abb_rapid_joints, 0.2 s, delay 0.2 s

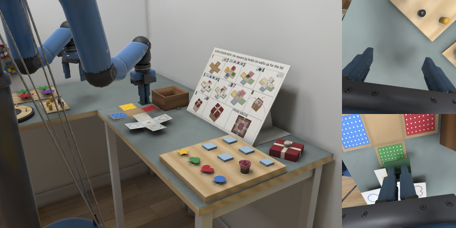R joints -27 9 92 0 -101 132, 448 -33 84, 0 -1 -100, 97 -26 0, 11. L joints 29 -4 115 0 -111 -15, 361 373 128, 0 0 -100, -25 97 0, 94. Torso joints 752. Base. Camera -368 -1041 533, 64 67 -37, 71 -70 -3
T_ROB_R: MoveAbsJ [-26.6,8.9,92.0,-0.4,-101.1,131.6], vmax, fine, tool0;
T_ROB_R: g_MoveTo 11.0;
T_ROB_L: MoveAbsJ [29.3,-3.8,114.9,0.0,-111.3,-14.7], vmax, fine, tool0;
T_ROB_L: g_MoveTo 94.0;
Set_torso [751.8];
Set_base [0.0,0.0,0.0];

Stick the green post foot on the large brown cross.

T_ROB_R: MoveAbsJ [-35.2,16.0,76.9,0.0,-92.9,140.2], vmax, fine, tool0;
T_ROB_R: g_MoveTo 8.1;
T_ROB_L: MoveAbsJ [29.3,-3.8,115.0,0.0,-111.3,-14.6], vmax, fine, tool0;
Set_base [0.1,0.0,0.0];
